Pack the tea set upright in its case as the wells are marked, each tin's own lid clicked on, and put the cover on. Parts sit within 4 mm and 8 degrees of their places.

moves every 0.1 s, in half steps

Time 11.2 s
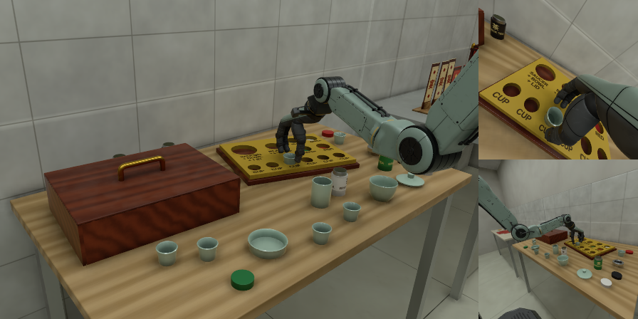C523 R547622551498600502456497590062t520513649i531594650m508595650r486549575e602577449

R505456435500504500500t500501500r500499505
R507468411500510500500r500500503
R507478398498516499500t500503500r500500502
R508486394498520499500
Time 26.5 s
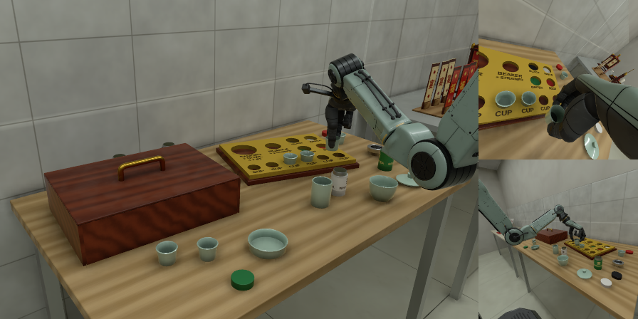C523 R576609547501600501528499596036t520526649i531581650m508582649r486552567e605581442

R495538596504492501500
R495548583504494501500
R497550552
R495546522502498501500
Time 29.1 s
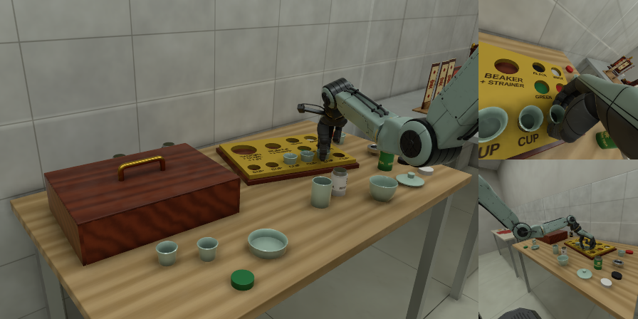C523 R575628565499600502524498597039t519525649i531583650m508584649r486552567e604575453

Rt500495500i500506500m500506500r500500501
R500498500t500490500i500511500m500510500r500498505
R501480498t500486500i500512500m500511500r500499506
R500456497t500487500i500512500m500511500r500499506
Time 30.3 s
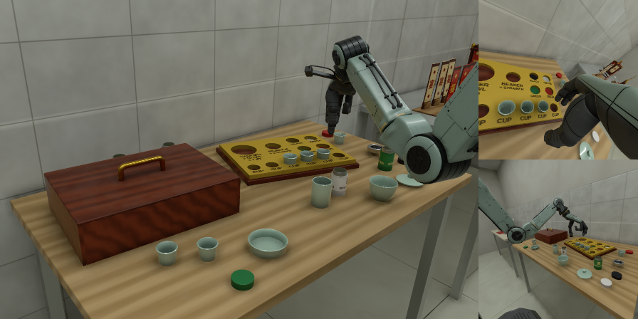C523 R574596544499600503524497597072t519510649i531602650m509602649r487548579e604580443

R499482482
hold
hold
hold
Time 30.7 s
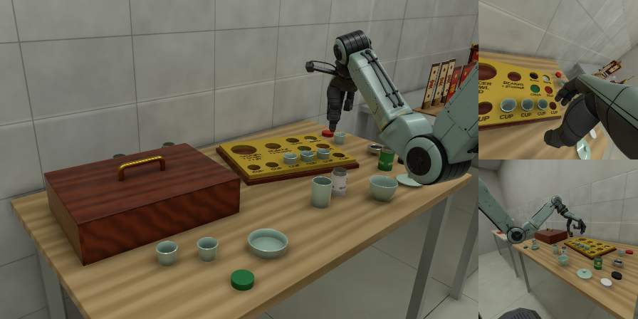C523 R574594542499600502524498597072t519511649i531602650m509602649r487548580e604580443

B501500500
B509500500
B522500500
B532500500
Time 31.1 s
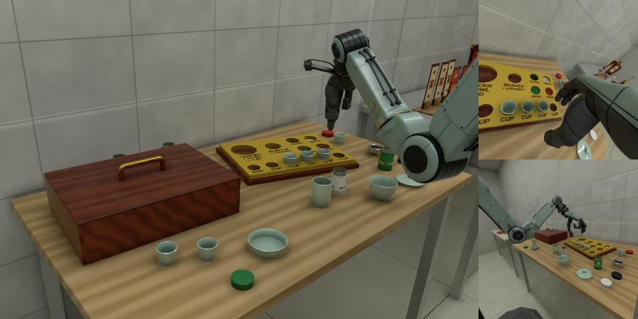C523 R572593544499600503524498597072t519511649i531602650m509602649r487548580e601580446

B532500500
B524500500
hold
hold
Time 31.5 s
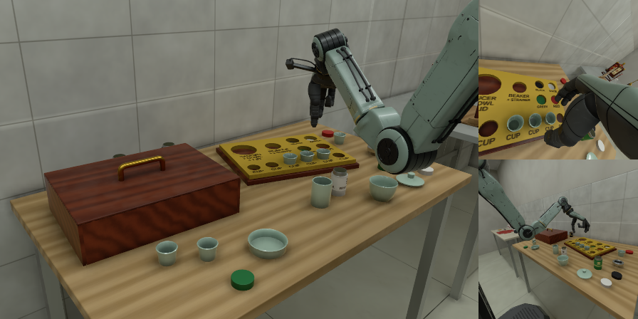C523 R563594554500600502524498597072t519511649i531602650m509602649r487548580e594580454

hold
hold
hold
hold
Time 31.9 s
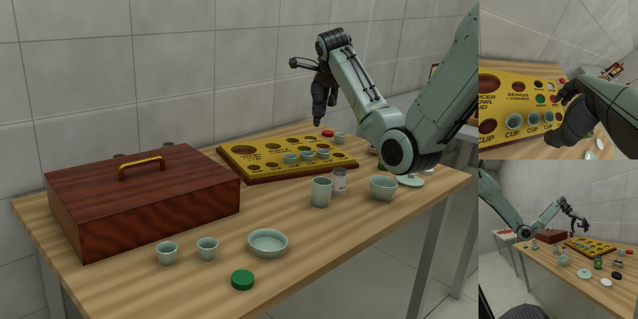C523 R564594553499600502524498597072t519511649i531602650m509602649r487548580e594580453

hold
hold
hold
hold
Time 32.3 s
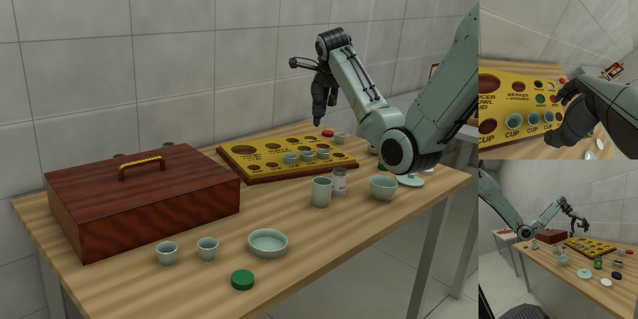C523 R565593552499600502524498597072t519511649i531602650m509602649r487548580e594580454

R498506480
R499512456
R499518430
R494522414
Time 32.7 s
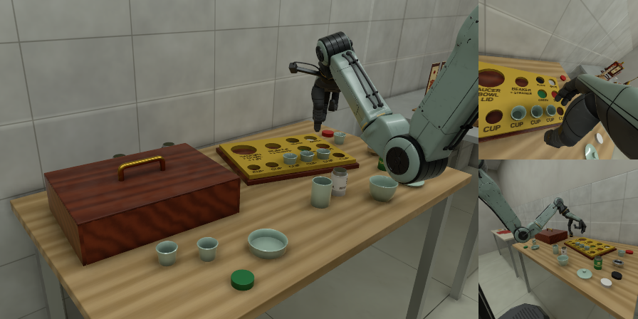C523 R564596544499600502524498597072t519511649i531602650m509602649r487548580e596583446

R493526405
R495528404498500499500
R496530405
R496532405
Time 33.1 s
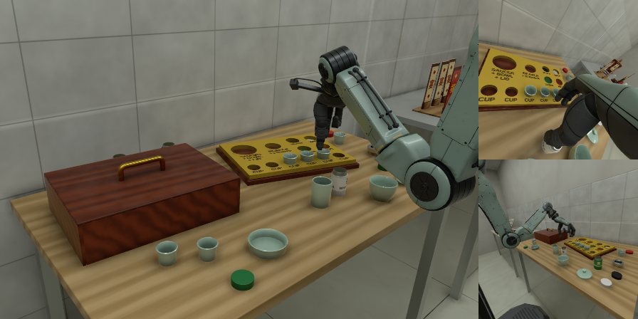C523 R563602523500600503524497597072t519511649i531602650m509602649r487548580e603588429

R495536407498500499500
R494540411
R496546428
R497546449
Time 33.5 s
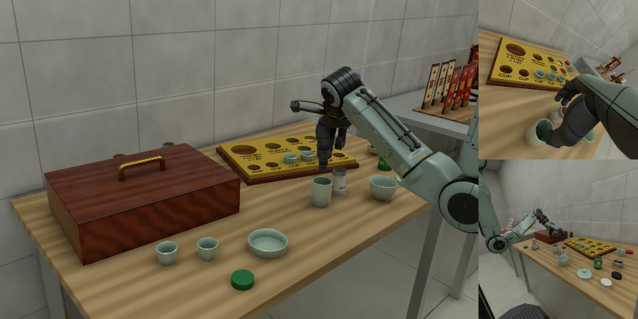C523 R562610504501600503524497597072t519511649i531602650m509602649r487548580e613589415

R498536473
R500524490
hold
hold
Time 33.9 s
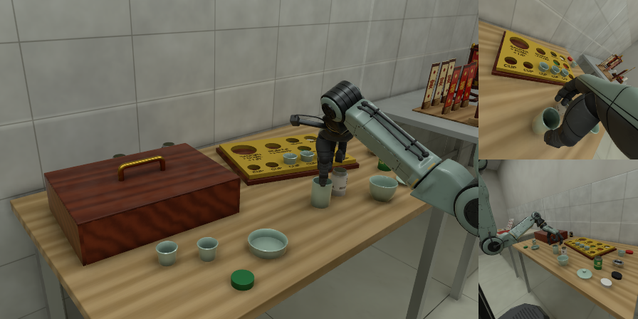C523 R562616500501600502524498597072t519511649i531602650m509602649r487548580e617589412

hold
R498514499t500502500i500499500m500498500
R497528498t500505500i500495500m500495500
R497532498t500505500
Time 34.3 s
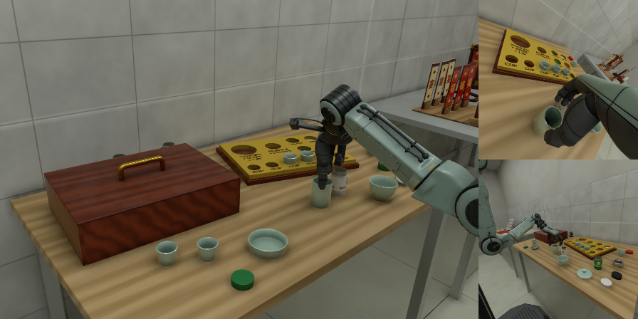C523 R562619500501600502524498597069t519512649i531600650m508600649r487548580e617589411

R498528499t500505500i500495500m500495500
R500520500t500504500i500495500m500495500
R500510500t500504500i500495500
R500504500t500504500i500495500m500495500
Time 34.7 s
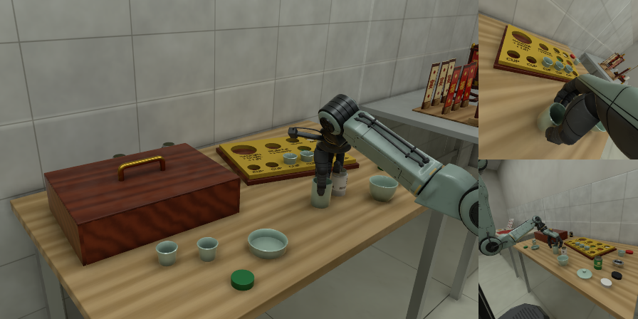C523 R562624500501600502524498597057t519518649i531594650m508594649r487548580e618589410

Rt500504500i500495500m500496500
Rt500504500i500494500m500496500
Rt500504500i500494500m500496500
Rt500499500i500499500m500496500
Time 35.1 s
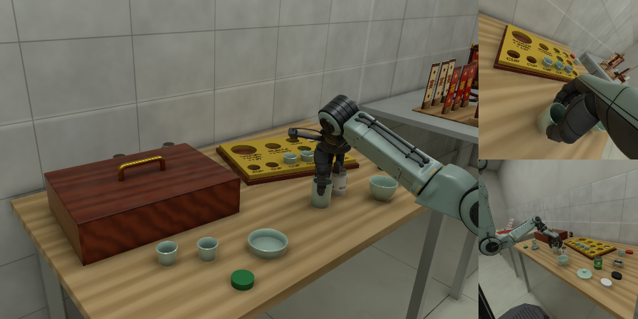C523 R562624500500600502524498597049t519521649i531588650m508589650r487548580e618589410

Rt500501500i499498500m499500500
Rt501507499i499496499m500499499r500500498
R500496500t501513498i499494499m500497499r500500496
R500480503t501514498i500494499m500495499
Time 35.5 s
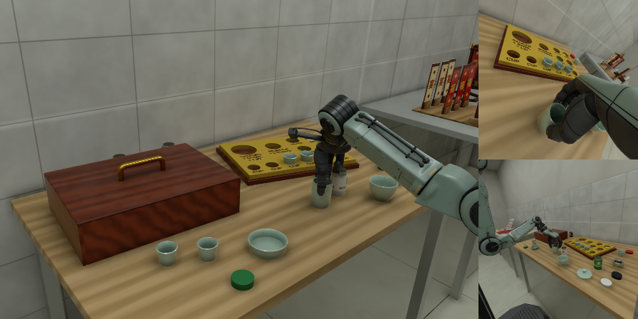C523 R562623500501600502524498597047t519522648i531587650m508589649r487548578e618589410

R497460513t501514498i499493499m500494499r500500496
R487448538500496500500i499492499r500500497
R479444565500494500500r500500497
R474452587500492500500r500500497
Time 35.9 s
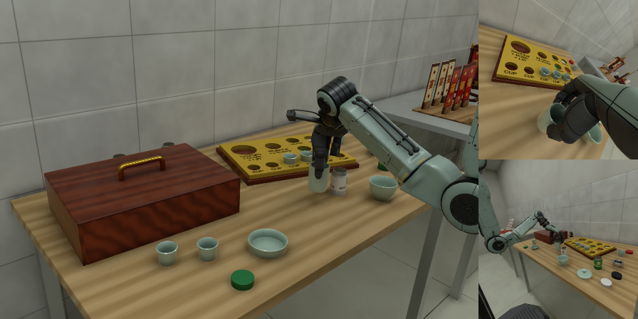C523 R559613508500600502521498598046t519522648i531587650m508588650r487548573e611589417

R471464597500488500500
R470474599501484498500r500501497
R470480599503484500500
R472484600502486501500
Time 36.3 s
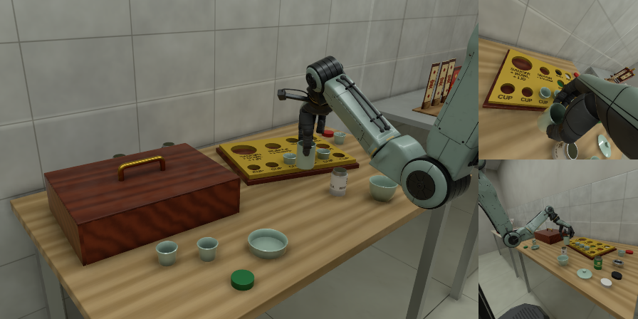C523 R553607530500600502511498599046t519522648i531587650m508588650r487549570e599586434

R470486599502486501500r499501498
R469488600503484500500
R468490602503484500500
R469492600502484501500r500502499
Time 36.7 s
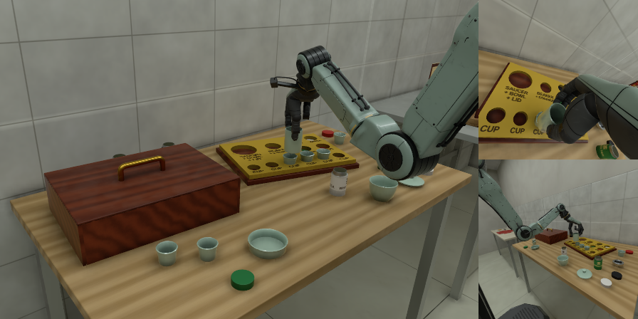C523 R546604552501600502499498600046t519522648i531587650m508588650r486550568e591580452

R469494600502484501500
R470500602502486501500
R470508599503486502500
R472518587503490502500
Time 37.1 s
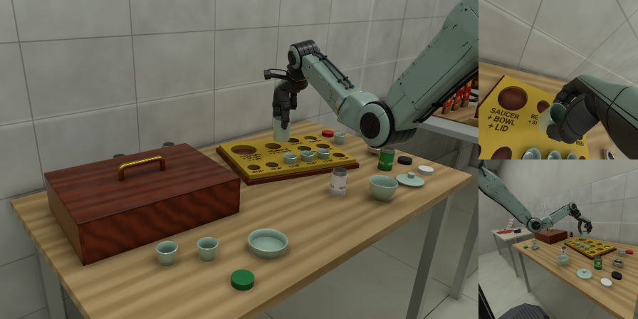C523 R540604574500600501488499599046t519522648i531587650m508588650r486552567e585569470

R474528574503494502500
R482536555503496500500
R491542531
R494534513
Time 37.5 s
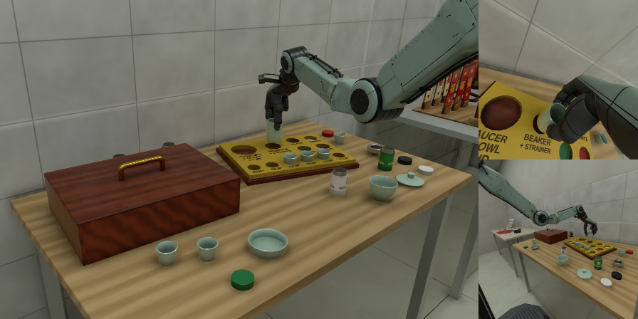C523 R536612587501600501484499599046t519522648i531587650m508588650r486552567e582560480

R496518502503500502500
hold
hold
hold
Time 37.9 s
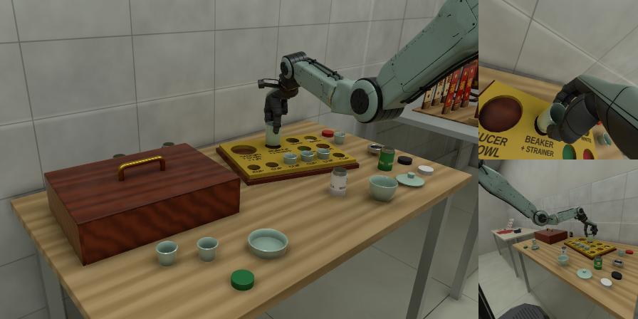C523 R535614588499600503484497599046t519522648i531587650m508588650r486552567e582561479

hold
hold
R502504497
R502508494499500502500
R501518496
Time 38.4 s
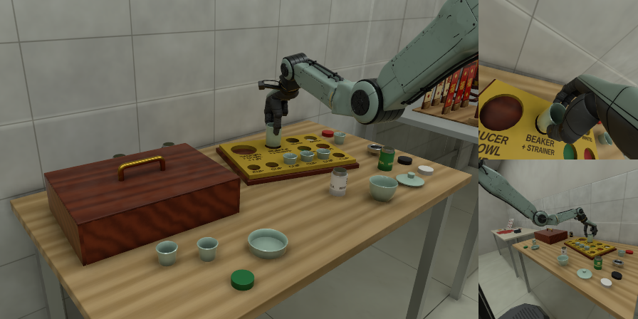C523 R535615587499600502484497599046t519522648i531587650m508588650r486552567e582561479

R501528498
R500526500
R500514500
R500504500
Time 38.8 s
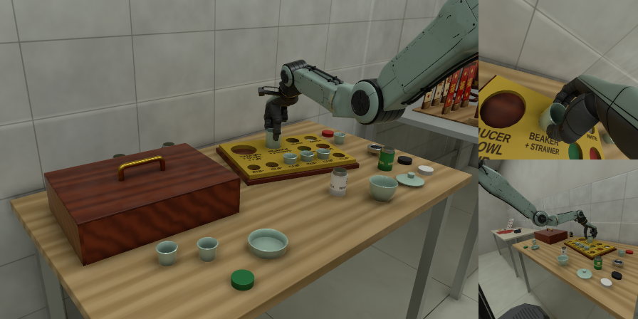C523 R535620587499600502484498599046t519522648i531587650m508588650r486552567e582561479

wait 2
Rt500510499i500494499m500496499
Rt500503500i500498500m500499500
Rt500499500i500501500m500501500
hold
Rt500499500i500501500m500501500
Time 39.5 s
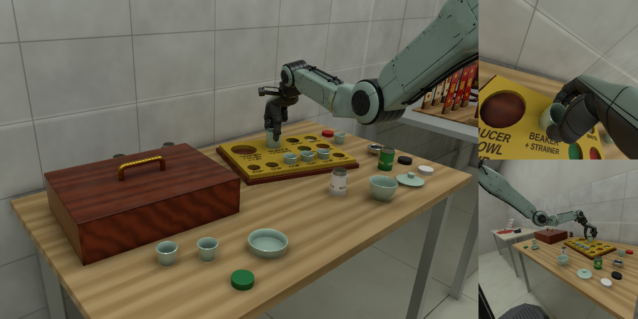C523 R536620587499600502484498599049t519521649i531588651m508589650r486552567e582561479

Ri500501500m500501500
Rt500497500i500503500m500503500
R500496500t500493500i499508500m500507500r500498503
R500478500t500491500i500511499m500509500r500497507
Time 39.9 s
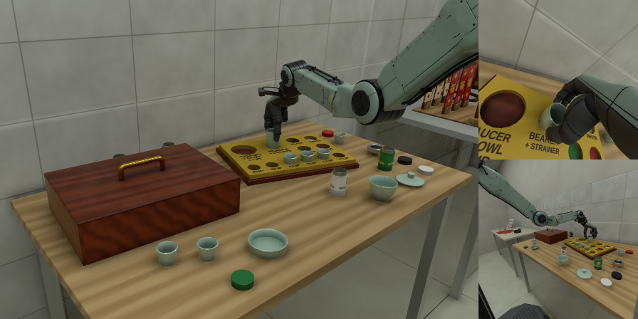C523 R536619587499600502484498599059t519516649i531594651m508595650r486551569e582561479

R504460501t500490500i500512499m500511500r500497508
R527458501r500498508
R554466502t500497500
R580478505r500500503
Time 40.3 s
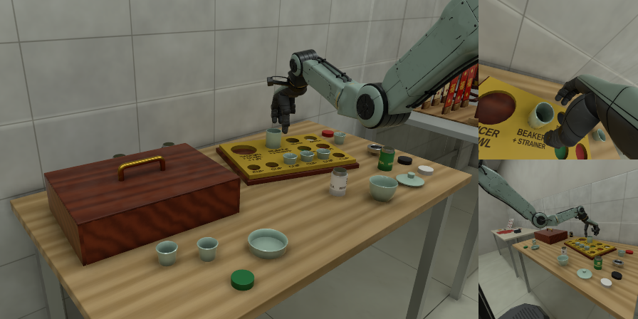C523 R544611587499600503484497599076t519508649i531603650m508603650r486548578e586563478

R596490507r500500502
R603502508498500499500
R601506508
R601508508
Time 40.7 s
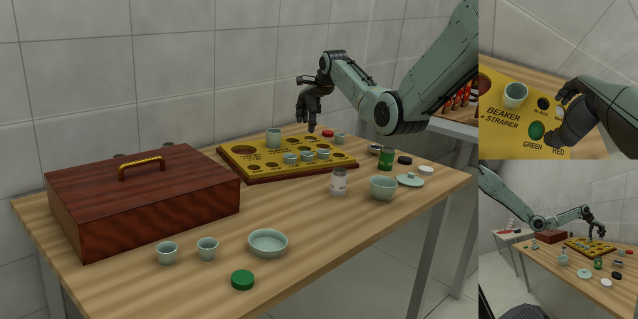C523 R566611589499600502484498599076t519509649i531603650m508604650r486548580e596567476

R602510507
R602514507
R602512507
R602512507
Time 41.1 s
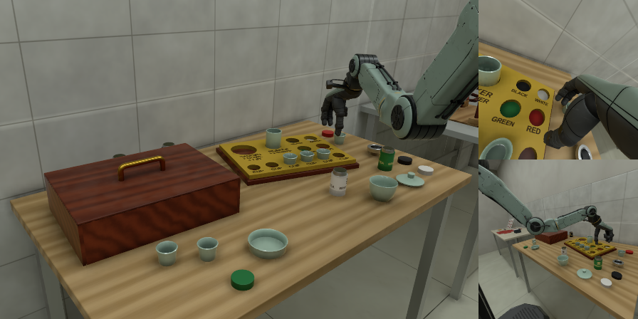C523 R589614591499600502484498599076t519509649i531603650m508604650r486548580e606569476

R599514507
R602516507501500498500
R602518507
R599522507
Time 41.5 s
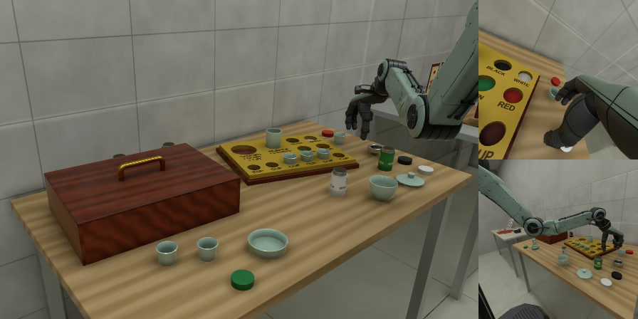C523 R611618592499600502484497599076t519509649i531603650m508604650r486548580e615569476

R595526506
R579532504
R560534504
R533530503
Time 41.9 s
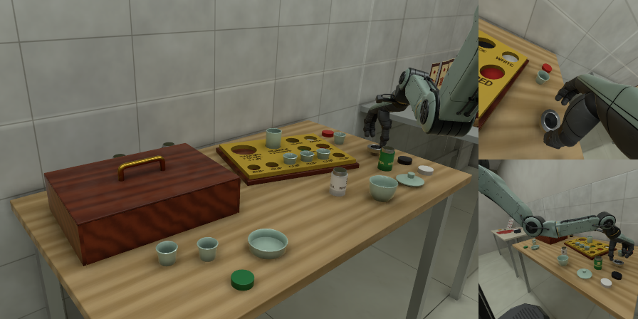C523 R627625593499600502484498599076t519509649i531603650m508604650r486548580e623567478

R510520500
hold
hold
hold
R500500500
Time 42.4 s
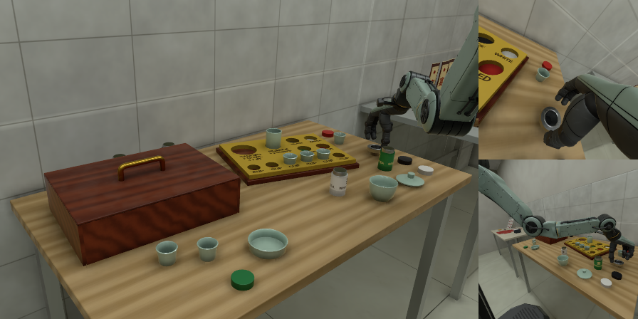C523 R628627593500600503484497599076t519509649i531603650m508604650r486548580e623567478

R500504500t501502500i500497500m500498500
R498516499t501505500i500494500m500495500
R498528496i500494500
R498528496t500505500i500494500m500495500
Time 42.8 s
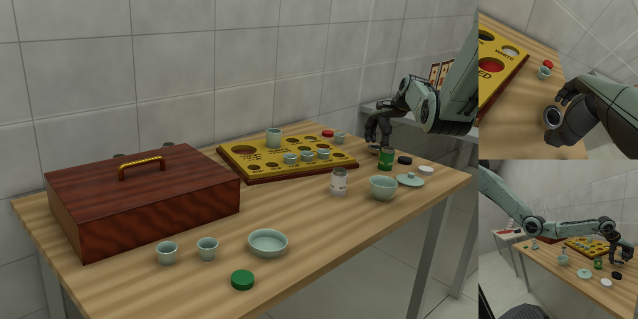C523 R628630593500600502484498599068t520512649i531598650m508600650r486548580e623567478

R500520500t500504500i500495500m500495500
R500510500t500504500i500495500m500495500
Rt500504500i500495500m500495500
Rt500504500i500495500m500495500
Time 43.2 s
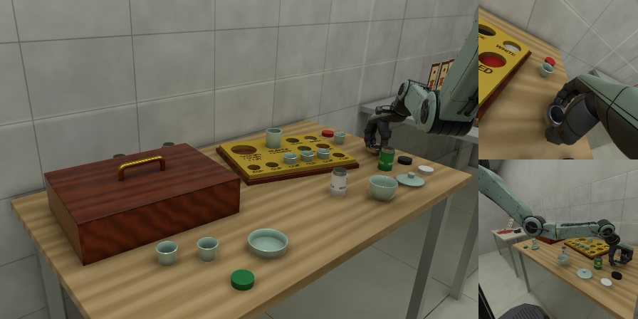C523 R628633593500600502484498599057t520517649i531592650m508594650r486548580e623567478

Rt500504500i500496500m500495500
Rt500499500i500500501m500495500
Rt500499500i500501500m500495500
Rt500503500i500499500m500499500
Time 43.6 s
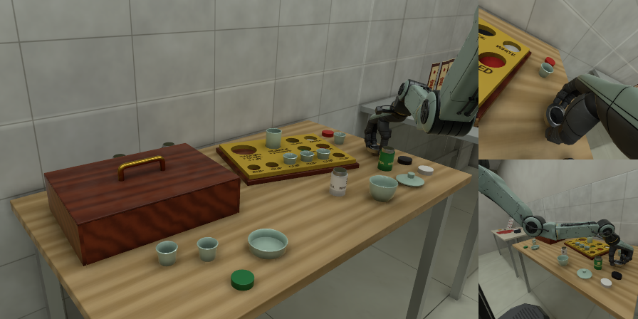C523 R628633593500600503484497599054t520517649i531591650m508588650r486548580e623567478

Rt500509499i499496499m500499499r500501498
Rt501515498i499494499m500497498r500500496
Ri499494499m500495498
Rt501513498i500493499m500493498r500500496
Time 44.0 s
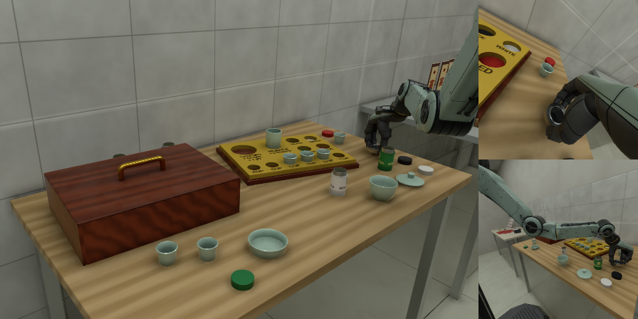C523 R628633593500600502484497599050t520520648i531590650m508589649r486548576e623567478

R499496502m500493499r500500497
R493482499r500500497
R483464499i499493499r500501497
R454454497
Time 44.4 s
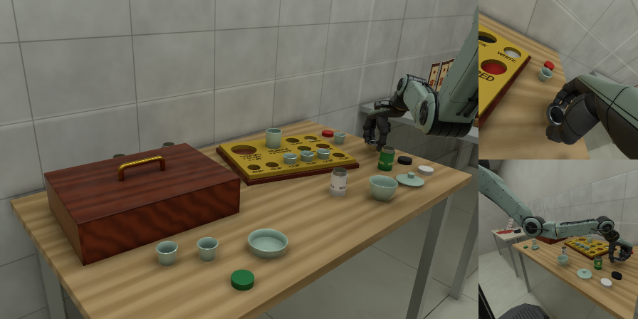C523 R625627593500600503484497599050t520520648i531589650m509589650r486549572e622568477

R425452494500498500500r500501497
R408456493
R403462494499496502500r500501497
R400468494
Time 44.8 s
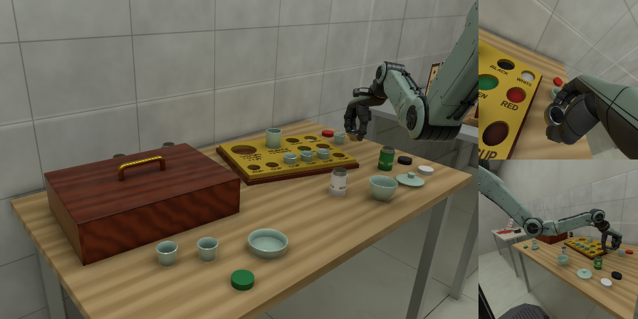C523 R604618592499600503482497598050t520520648i531589650m509589650r486550569e615570475

R400472494500496500500
R401474493498494499500r500501499
R400474494
R400474494500496500500
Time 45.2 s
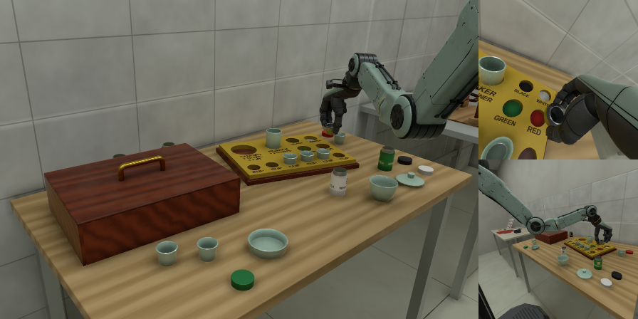C523 R582613590500600502479498598050t520520648i531589650m509589650r486551568e606569476

R400474494502496501500
R400474494500496503500
R398476493499496502500
R398480493500496500500
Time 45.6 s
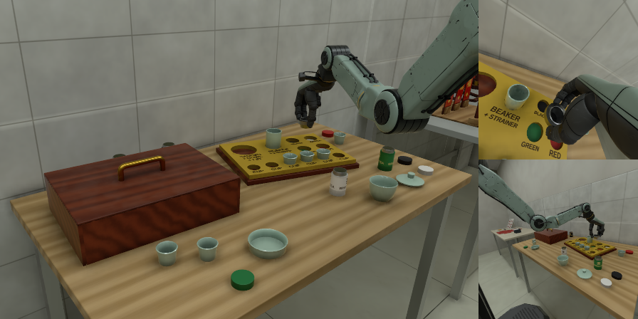C523 R560607589499600502476498597050t520520648i531589650m509589650r486551567e596567478

R398482493500496500500
R400490494
R407498495502498501500
R433514495
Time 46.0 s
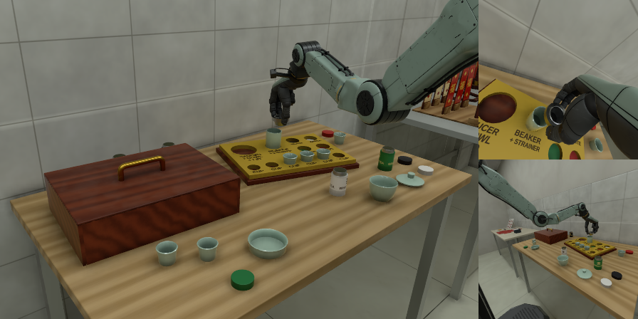C523 R539606588499600503474497597050t520520648i531589650m509589650r486551567e586562480

R463522496
R486518499
hold
hold
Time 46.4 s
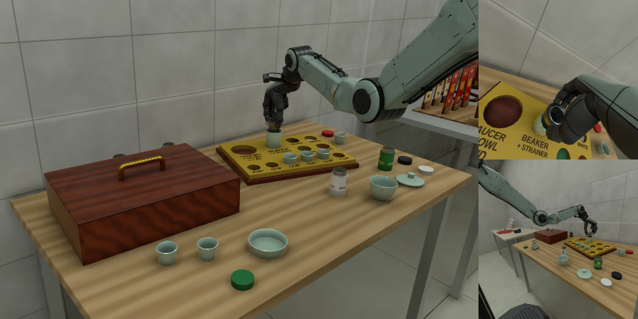C523 R535609587499600503474497597050t520520648i531589650m509589650r486551567e583561480

hold
hold
R503504500
R503510500
R503522500
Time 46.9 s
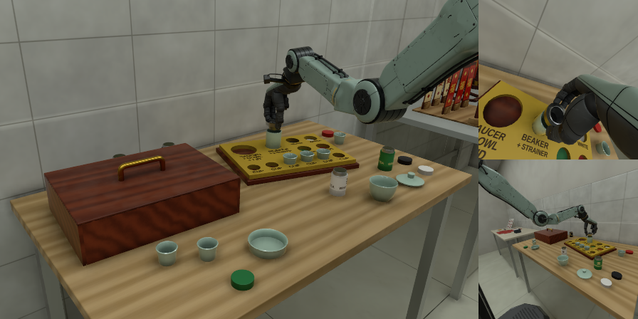C523 R536610587499600503474497597050t520520648i531589650m509589650r486551567e584561480

R501530498
R500526500
R500518500
hold
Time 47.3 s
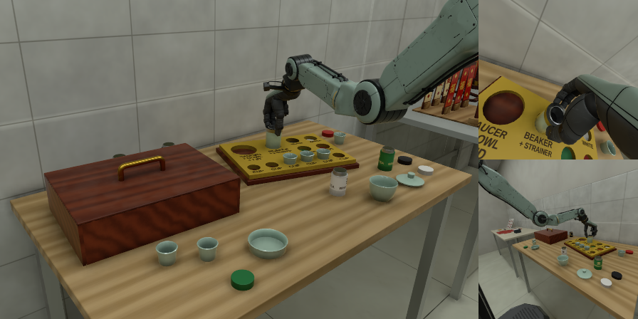C523 R536615588499600503474497597050t520520648i531589650m509589650r486551567e584562479

hold
Rt500510499i500495499m499495499
Rt500503500i500498500m500498500
Rt500499500i500501500m500501500
